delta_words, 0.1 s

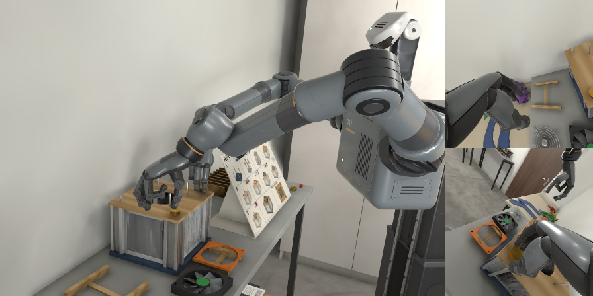R -31 497 1223, -1 100 1, -16 1 -99, 34, tips 17 22 124, 26 72 125, 6 72 124, -13 40 66. L -118 414 896, 0 100 0, 100 0 9, 44, tips 17 -16 124, 26 -77 125, 6 -77 124, -13 -40 67. Base. Camera 697, 2 29 96, 100 -6 0

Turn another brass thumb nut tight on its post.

R near 1 ccw 25 tipright 1 open 1t499499499i500500500m500500500r500500500 L right 0 open 1t500501500i500500500m500500500r500500500 B500500500
